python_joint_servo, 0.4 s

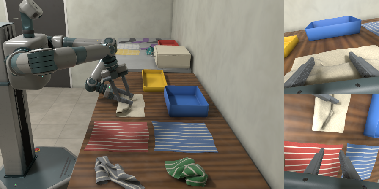R joints 116 55 -109 113 -93 76 -31, 629 -315 141, 35 0 -94, 94 -1 35, 46. L joints 93 0 -122 112 -161 98 127, 659 -72 29, 94 -2 -34, -2 -100 0, 109. Torso joints 575. Base. Camera 689 -1604 676, 2 93 -37, 100 -1 2
right.servo_j([2.016, 0.961, -1.898, 1.980, -1.627, 1.319, -0.543])
right.gripper.move(0.046)
left.servo_j([1.627, -0.008, -2.129, 1.946, -2.804, 1.707, 2.217])
left.gripper.move(0.109)
torso.move(0.575)
base.move(0.000, 0.000, 0.000)

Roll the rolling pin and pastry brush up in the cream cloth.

left.servo_j([1.614, -0.017, -2.130, 1.984, -2.810, 1.758, 2.236])
